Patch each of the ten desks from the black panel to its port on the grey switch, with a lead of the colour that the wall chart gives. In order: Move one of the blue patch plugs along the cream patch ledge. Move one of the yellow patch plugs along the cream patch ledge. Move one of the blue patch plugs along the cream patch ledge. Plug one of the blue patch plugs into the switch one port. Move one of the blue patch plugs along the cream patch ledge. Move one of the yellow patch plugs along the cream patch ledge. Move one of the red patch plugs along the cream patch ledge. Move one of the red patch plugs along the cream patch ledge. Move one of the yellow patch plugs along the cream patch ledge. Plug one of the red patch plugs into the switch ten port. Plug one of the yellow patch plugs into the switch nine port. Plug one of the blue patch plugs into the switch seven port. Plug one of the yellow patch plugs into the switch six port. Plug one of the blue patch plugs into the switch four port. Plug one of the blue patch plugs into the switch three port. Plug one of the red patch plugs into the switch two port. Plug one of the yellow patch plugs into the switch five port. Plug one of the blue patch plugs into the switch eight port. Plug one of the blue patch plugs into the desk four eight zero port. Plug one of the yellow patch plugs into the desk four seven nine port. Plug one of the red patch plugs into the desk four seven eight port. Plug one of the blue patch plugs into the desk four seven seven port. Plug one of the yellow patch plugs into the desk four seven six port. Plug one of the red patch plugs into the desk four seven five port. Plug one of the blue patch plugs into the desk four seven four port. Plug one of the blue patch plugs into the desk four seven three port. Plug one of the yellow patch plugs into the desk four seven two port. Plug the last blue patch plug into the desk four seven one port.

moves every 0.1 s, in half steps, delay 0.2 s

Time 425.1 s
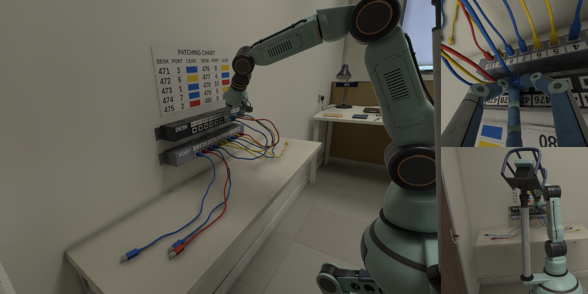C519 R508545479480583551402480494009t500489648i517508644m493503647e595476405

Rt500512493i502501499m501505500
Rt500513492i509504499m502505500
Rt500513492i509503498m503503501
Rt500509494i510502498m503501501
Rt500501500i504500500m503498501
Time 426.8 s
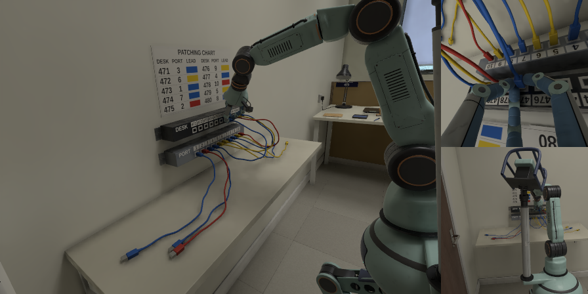C519 R508545479480583551402480494011t500492647i520512648m492504647e595476405

R525504487481508517500t500501499i500497496
R519508489479506521500t500500501i504501501
R514512496477502521500t500500501
R509514500476502520500i502502502
R504516500478502519500
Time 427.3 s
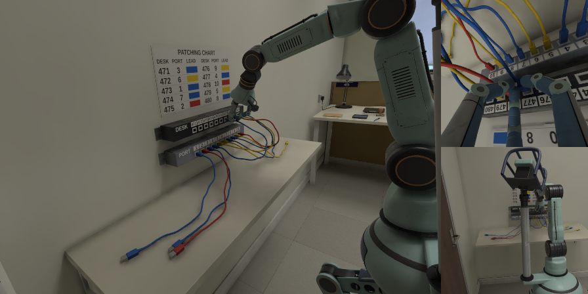C519 R513546476471586541406467502009t500492646i518510644m492504647e602473402

R498516496487504515500i499500500
R495518494498508510500
R494514492503508507500
R495508494502506505500
R498504496
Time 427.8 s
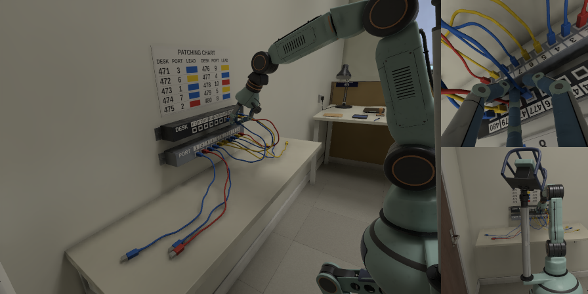C519 R513550475459586531412454511011t500492647i520512646m492505647e603473402

hold
hold
hold
hold
hold
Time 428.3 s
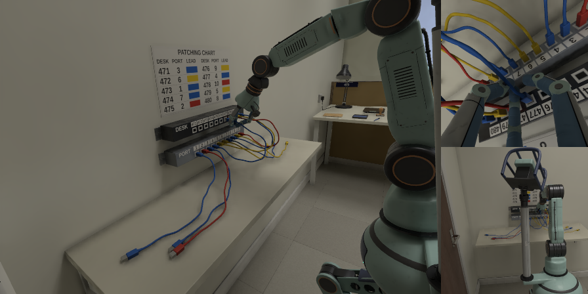C519 R513551474458585533413452513011t500492647i520511646m492504647e604473401

Ri489494498
Ri487492496
Ri487492495
Ri487492494
Ri490494495
hold
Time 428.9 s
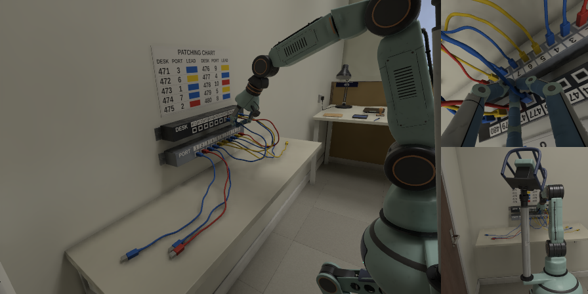C519 R513551474458585533413452513002t500492647i508505643m492504647e604473401

hold
hold
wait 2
R498494501502502499500
R496490500
R496488500
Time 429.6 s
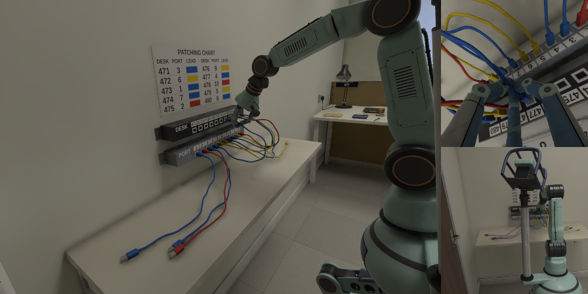C519 R513551474458585533413452513000t500491647i504502642m491504647e604473401

R496492500
R496494500
R496496500
R496498500m504504500
Rm506506500
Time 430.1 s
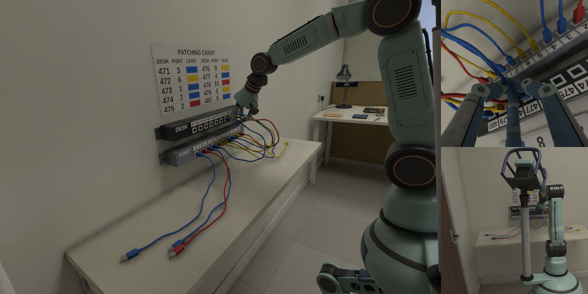C519 R512549474459585534413452513000t500490648i503501642m491502647e604473401

Rm507508500
Rm508510499
Rm508511498
Rm508512498
Rm507513498
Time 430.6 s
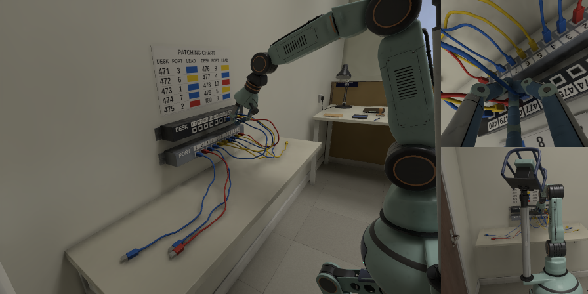C519 R512549474459585534413452514000t500490648i504501642m493503647e604473401

Rm506513498
Rm505513498
Rm504513499
Rm504512500
Rm504511502
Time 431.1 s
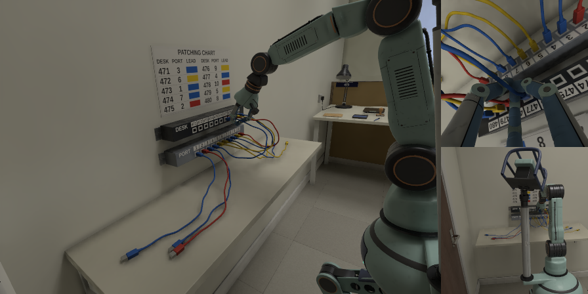C519 R512549474459585534413452514000t500490648i504501642m493505645e604473401

R494496501m505510502
R491494500m505508502
R490492498m504508502
R490494498m503509501
Rm501509500
R490498502m500510499
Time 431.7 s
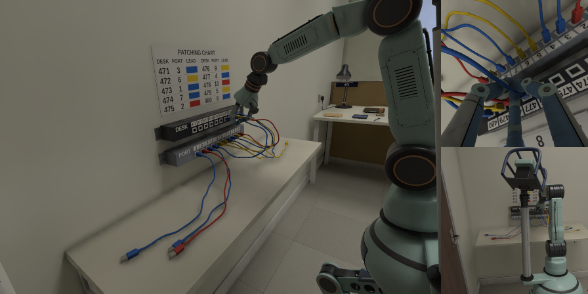C519 R512548473459585534413452514000t500490648i504501642m495504648e604473401

R488498503m498512499
R489498505m498514499
Rm498516501
R493500508m499518503
R493502510m500518505
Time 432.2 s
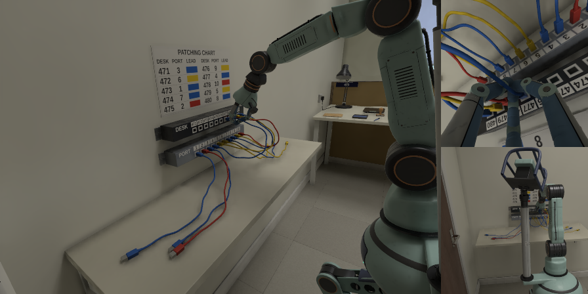C519 R511548473459585533413453514000t500489648i504500642m492502644e603473401

R493504510m503516504
R493506508m504515503
R489506509m503516503
R487506510m501516504
R487504510i491498495m499518504
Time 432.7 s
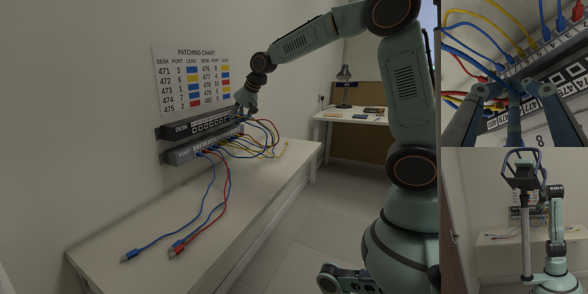C519 R511548474459585534413452514000t500489648i505501642m496502645e603473402

R486504508i492499496m495520505
R486504508m492523506
Ri491499495m489524506
Ri486499492
Ri482498489
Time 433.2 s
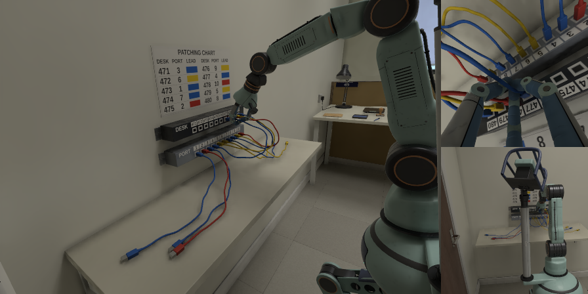C519 R511549475459585534413452514000t500489648i505500642m497501645e602473402

Ri481499488m489524506
Ri480499487
Ri484498489
R485504511i491498494
Ri494498496
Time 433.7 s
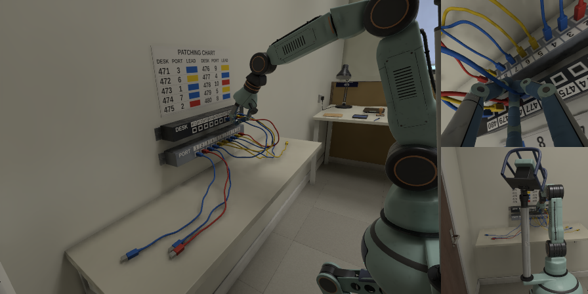C519 R511549475459585534413452514000t500489648i503501641m495502645e602473402

R485504511i495498497m491523506
Rm492522506
R487502506m493521506
R485502507m494521505
hold
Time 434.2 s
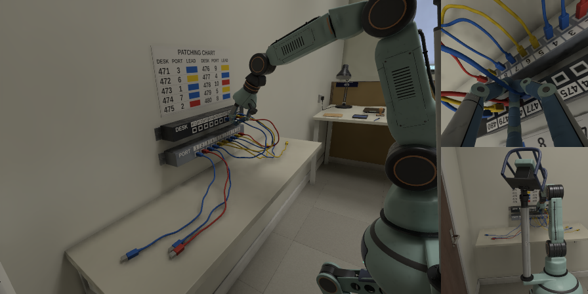C519 R511549476459585534413452514000t500489648i504500642m494503645e602473403

Rm494521505
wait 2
Ri512509504m494520505
Ri509508502
Ri510508502
Ri511507502
Ri513507503m493521506
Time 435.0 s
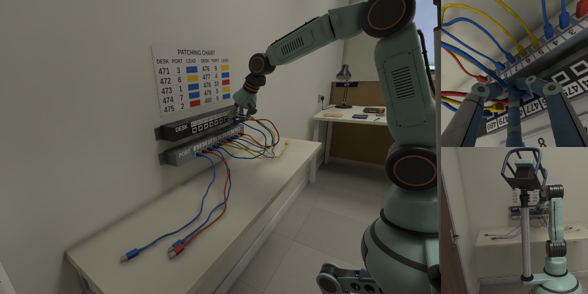C519 R511549476459585534413452514003t500490648i511506644m495502645e602473403

Ri511506502m492522506
hold
Rm491522505
hold
hold
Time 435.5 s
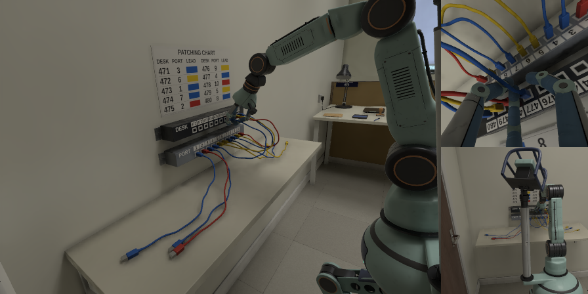C519 R511549476459585534413452514014t500490648i526515647m495502645e602473403

R501498502500500500500
R515492500
R522468499502500499500
R525448502502502499500m495511503
R543448511499510498500m502495499
R564458524499520498500m505485497
